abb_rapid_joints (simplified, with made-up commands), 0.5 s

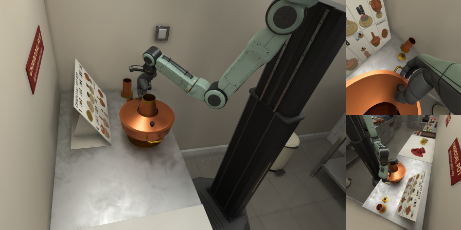R joints 53 13 96 -13 -98 45, 368 -413 175, 6 33 -94, -19 -92 -34, 53, tips 20 21 149, 31 91 150, 8 95 150, -14 51 67. Torso joints 829. Camera 824 536 942, -44 -63 -63, -87 47 14
MoveAbsJ [53.0,13.4,95.7,-13.5,-97.8,45.2], v10, fine, tool0;
g_MoveTo 53.1;
Set_thumb [20.1,20.6,148.9];
Set_index [30.6,90.8,149.6];
Set_middle [8.4,94.9,150.4];
Set_ring [-13.5,51.2,67.2];
Set_torso [829.1];

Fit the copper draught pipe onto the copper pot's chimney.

MoveAbsJ [53.0,13.5,97.6,-13.8,-98.8,43.9], v30, fine, tool0;
g_MoveTo 63.0;
Set_thumb [20.1,14.9,148.8];
Set_index [30.6,96.4,150.5];
Set_middle [8.4,97.6,150.4];
Set_ring [-13.5,48.7,78.2];
